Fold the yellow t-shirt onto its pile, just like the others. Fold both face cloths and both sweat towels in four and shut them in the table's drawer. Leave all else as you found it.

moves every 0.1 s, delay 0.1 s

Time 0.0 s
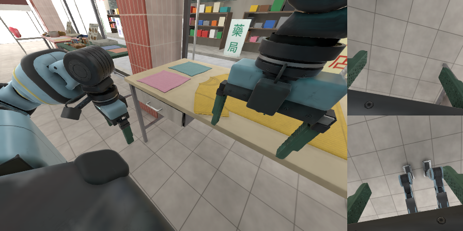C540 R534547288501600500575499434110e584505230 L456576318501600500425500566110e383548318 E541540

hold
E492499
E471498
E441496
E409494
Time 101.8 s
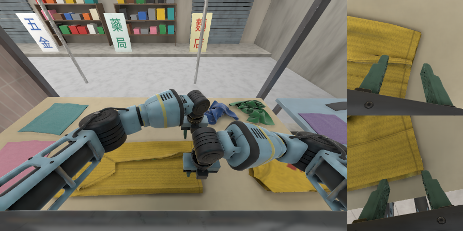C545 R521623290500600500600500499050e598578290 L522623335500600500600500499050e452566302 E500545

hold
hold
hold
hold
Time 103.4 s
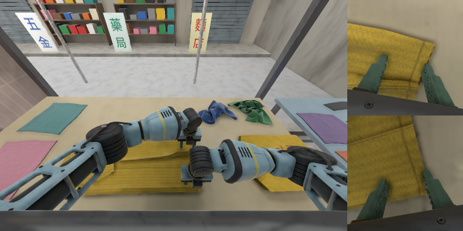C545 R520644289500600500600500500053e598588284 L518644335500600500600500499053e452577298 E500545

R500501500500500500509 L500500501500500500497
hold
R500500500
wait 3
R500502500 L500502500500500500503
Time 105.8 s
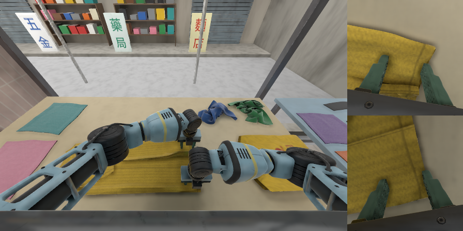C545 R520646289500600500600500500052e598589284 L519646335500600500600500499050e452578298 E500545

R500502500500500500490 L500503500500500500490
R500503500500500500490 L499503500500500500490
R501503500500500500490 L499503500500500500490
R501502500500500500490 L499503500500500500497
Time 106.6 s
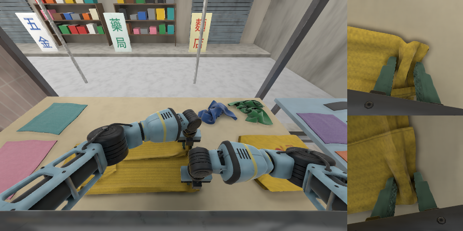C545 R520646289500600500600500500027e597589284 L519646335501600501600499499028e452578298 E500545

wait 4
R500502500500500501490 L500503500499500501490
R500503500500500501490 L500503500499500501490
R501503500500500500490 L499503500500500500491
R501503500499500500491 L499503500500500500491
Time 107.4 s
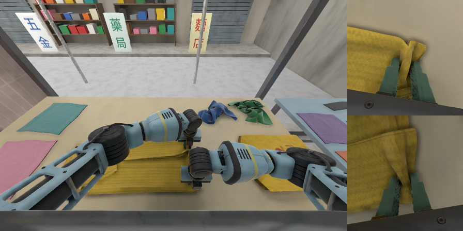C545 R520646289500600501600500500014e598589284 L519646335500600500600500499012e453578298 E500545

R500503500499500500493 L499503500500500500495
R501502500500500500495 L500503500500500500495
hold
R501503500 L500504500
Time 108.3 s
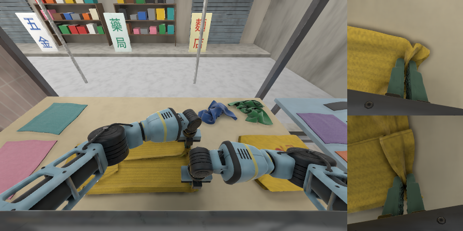C545 R520646289500600500600500500007e598589284 L519646335500600500600500499005e453578298 E500545

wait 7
R499497500500500499500 L499497500
R498489499499500498500 L497489500500499499500
R495479499499500497500 L495479501500499498500
R493473499500500496500 L493472501500500497500
R491470499500500496500 L492470500500500496500
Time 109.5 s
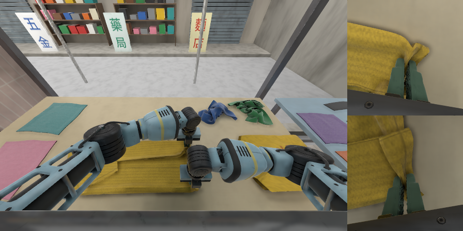C545 R519640289503600500600497500007e594587287 L517640335502600500600498500005e447575300 E500545

R490470499500500496500e481481518 L491471500500500496500
R489471499500500495500e480469523 L491471500500500496500
R489471499500501495500e478462524 L490471500500500495500
R488472499499501495500e478460522 L489472499500500495500
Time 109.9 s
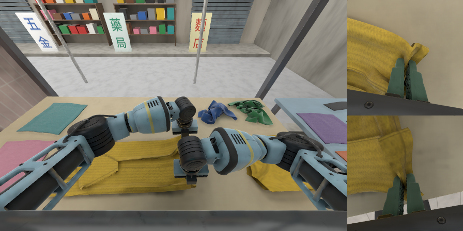C545 R515628289508600500600492500007e588579294 L514628335508600501600492500005e440572301 E500545

R487472498499500495500e476459519 L488472499500500495500
R486472498499500495500e474457516 L488473499499500495500
R485473499499500494500e472458513 L487475499499500494500
R484474499500500494500e470462509 L486474500500500493500
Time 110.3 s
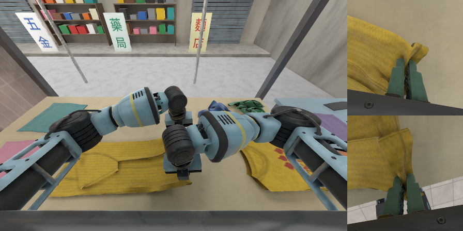C545 R509615288517599499599483499007e574556304 L508615335516599500599484500005e428568302 E500545

R483475498500500494500e470464505 L485475500500500494500
R486480498499500495500e475472502 L487480499500500495500
R490486499499500496500e481479500 L491487499500500496500
R495494500e490488500 L496494499
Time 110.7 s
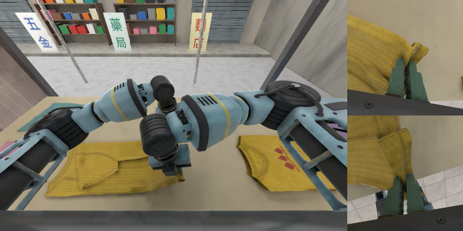C545 R503605287525597499597475499007e564544305 L502605334525597500597475500005e420566302 E500545

Re497495500
R501500500
L500500501
hold
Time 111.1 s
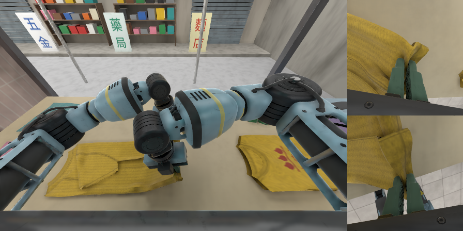C545 R502604287526597499597474500007e563542305 L502604334526597500597474500005e419566301 E500545

hold
hold
L500501500
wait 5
B500501500
B500503500
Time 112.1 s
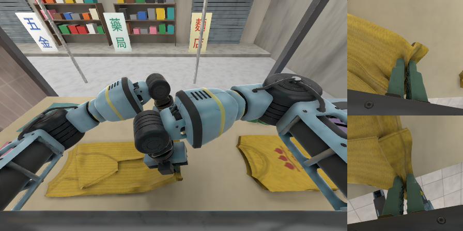C545 R502604287526597499597474500007e563542305 L502604334526597500597474500005e419566301 E500545

B500506500
B500509500
B500513500
B500516500
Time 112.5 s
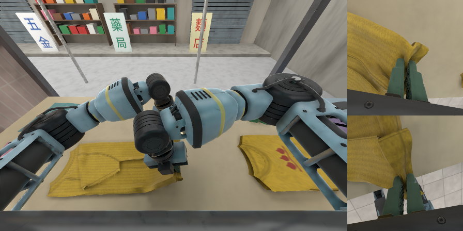C545 R502604287526597499597474500007e563542305 L502604334526597500597474500005e420566301 E500545

B500519500
B500521500
B500524500
L499500500 B500526500
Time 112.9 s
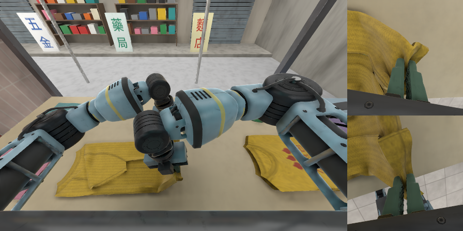C545 R502604287526597499597474500007e564542305 L502604334526597500597474500005e420566301 E500545

B499528500
B499530500
B500533500
B500535500
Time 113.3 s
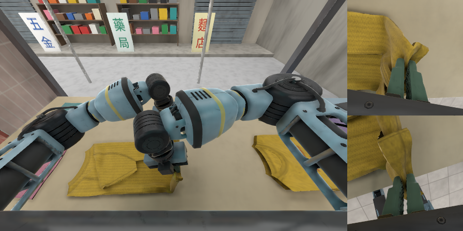C545 R502604287526597499597474500007e563542305 L501604334526597500597474500005e419566302 E500545

B500536499
B500537499
B499537500
B499538500
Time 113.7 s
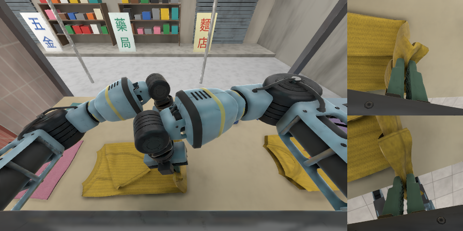C545 R502604287526597499597474500007e565542305 L501604334526597500597474500005e421566301 E500545

B500539500
B500540500
B500539500
B500538500
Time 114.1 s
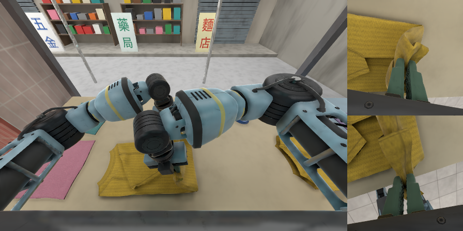C545 R502604287526596499596474500007e563542305 L502604334526597500597474500005e419566301 E500545

B499538500
B499537500
B500536500
B500535500
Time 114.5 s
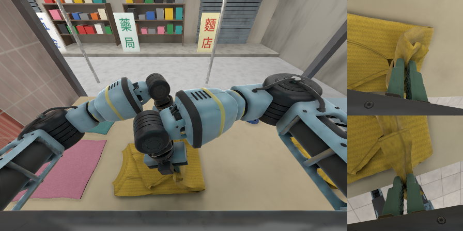C545 R502604287526596499597474500007e565542305 L501604334526597500597474500005e421566302 E500545

B500533500
B500531500
B499529500
B499526499
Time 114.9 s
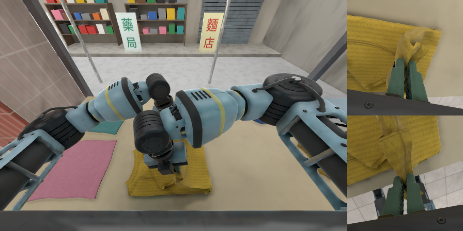C545 R502604287526596499596474500007e563542305 L502604334526597500597474500005e419566301 E500545

B500524499
B500522500
B500519500
B500516500
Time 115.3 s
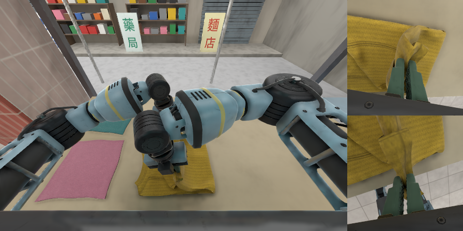C545 R502604287526596499596474500007e563542305 L502604334526597500597474500005e419566301 E500545

B500513500
B500510500
B500506500
B500503500
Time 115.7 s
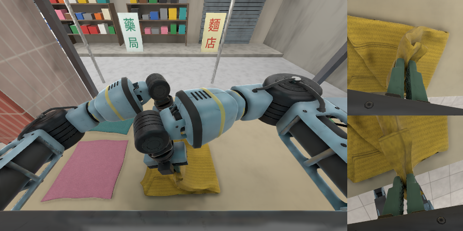C545 R502604287526596499596474500007e563542305 L502604334526597500597474500005e420566301 E500545

hold
hold
hold
hold
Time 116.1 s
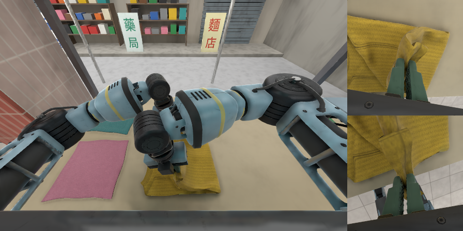C545 R502604287526597499597474500007e563542305 L501604334526597500597474500005e419566301 E500545

R497505500500500499500 L497505500500500499500
R494510500500500498500 L495510500500500498500
R491516499500500497500 L492516500500500497500
R489520499500500497500 L490519499500500496500
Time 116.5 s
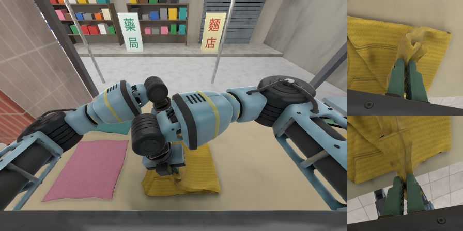C545 R500607287528596499596472500007e561544305 L500607334527596500596473500005e417568301 E500545

R488523500501500496500 L489522499500500496500
R488522500501500496500 L489521500500500496500
R489522499500500497500 L489522500500500496500
R489523499500500497500 L489523500500500496500
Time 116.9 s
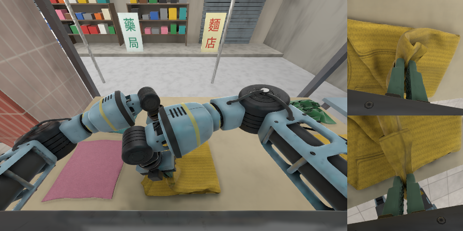C545 R495618287534594500594466499007e550551304 L495618334533594500594467500005e410575296 E500545

R489523500500500497500 L490523499500500496500
R489523500500500497500 L489522499500500497500
R489523499500500497500 L489522500500500497500
R490523499501499497500 L489523500500500497500
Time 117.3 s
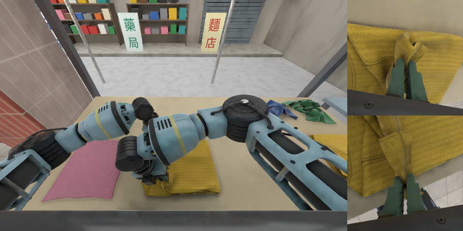C545 R490628287538592499592462499007e542557302 L490628334538593499593462500005e405581291 E500545

R490523500501499497500 L490524500500499497500
R491523500500500497500e483511493 L490523500501499497500
R493518500 L492518500501500497500
R494513500500500499500 L495513500500500498500
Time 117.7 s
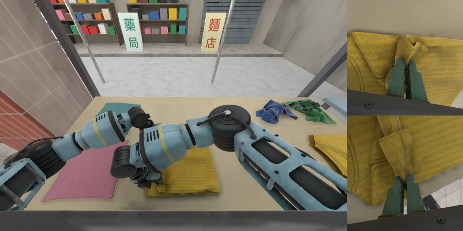C545 R486637287542591500591458500007e536561299 L486637333541591500591459500005e402584288 E500545

R497507500 L498507500
hold
hold
hold
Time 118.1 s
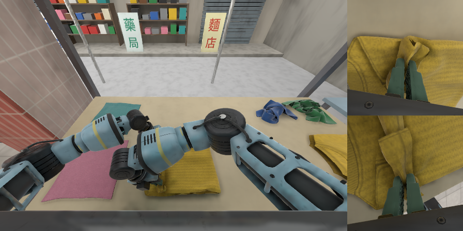C545 R485639287542591500591458500007e534563298 L485639334542591500591458500005e401586286 E500545

hold
hold
hold
L501499500
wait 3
R498500500500500501529 L499500500500500501531
R496500500500500502500 L497500500500500502500
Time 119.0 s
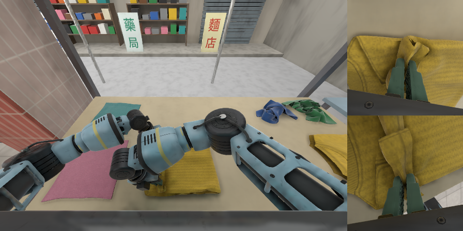C545 R485639287542591500591458500007e534563298 L485639333542591500591458500005e401586286 E500545

R495499500500500504500 L494499500500500504500
R494499500500500505500 L492499500500500505500
R494499500500500504500 L494499500500500504500
R495500500500500503500 L495500500500500503500
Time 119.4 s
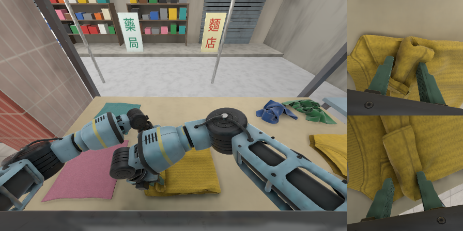C545 R483639287537593500593463500036e535563298 L483639333537593500593463500036e401585287 E500545

hold
hold
hold
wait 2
R495499500500500503500 L496500500500500504500
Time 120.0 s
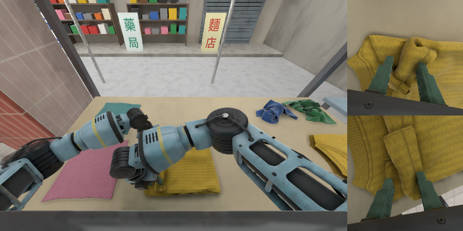C545 R482639287535594500594465500036e536563299 L482638333535594500594465500036e401584287 E500545

R490499500500500507500 L490500500500500508500e501490505
R485499500500500512500 L484499500500501511500
R480499500500501514500 L479498500500501514500
R477499500500501515500 L477499500499500516500
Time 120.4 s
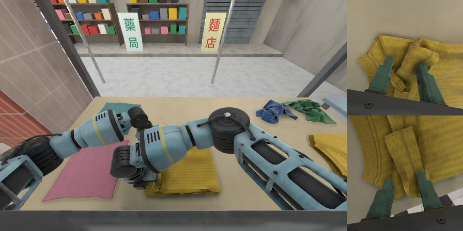C545 R477639287522598500598478500036e538564299 L476639334522597500597478499036e401580290 E500545

R475498500500500516500 L476498500499500516500
R477498500500500516500 L476498500500500516500
R479496500500500515500e509502502 L479497500500500515500
R487490500500500511500 L488490500500500511500
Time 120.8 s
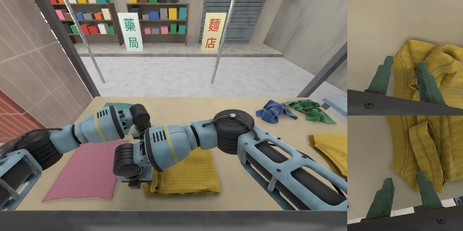C545 R467638287502600500600498499036e541566300 L467638334501600500600499500036e402577292 E500545

R497483501500500506500 L497483500500500506500
R503478500 L503478500
R506477500 L506477500
R509481500500500499500 L510481500500500499500
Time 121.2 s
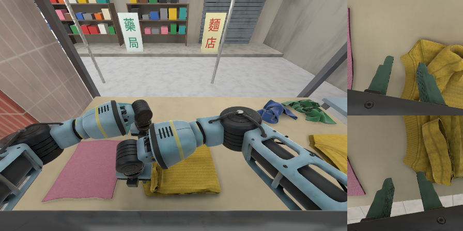C545 R465631287491600500600509499036e545563301 L465631334491600500600509500036e403573294 E500545

R513488500500500498500 L513487500500500498500
R517491501500500497500 L517491501500500497500
R520492501500500497500 L520492501500500497500
R524493501500500497500e518490504 L525493500
